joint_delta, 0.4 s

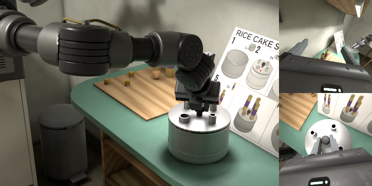R joints 113 69 -124 91 -42 28 -114, 569 -439 138, 35 53 -78, 84 -55 0, 27. L joints 53 56 -27 137 -44 -25 -82, 539 192 361, 75 -66 -7, -66 -75 -3, 110. Torso joints 694. Camera 55 -1461 734, 28 85 -44, 95 -32 -1

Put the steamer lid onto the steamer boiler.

R495502501504505492504473
